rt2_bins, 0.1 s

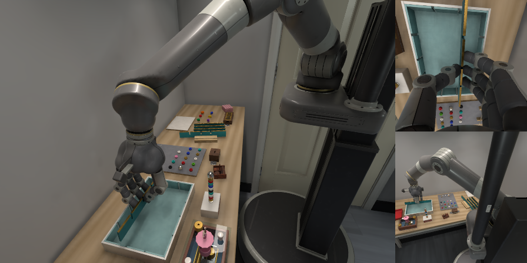R 437 596 91, 10 7 -99, 97 21 12, 0, tips 0 -11 175, 30 11 177, 0 11 177, -30 11 177. Camera 121 849 485, 42 -77 -48, -89 -46 -5

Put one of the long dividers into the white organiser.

0 129 128 128 128 128 128 254 128 128 128 128 128 128 128 128 128 128 128 128
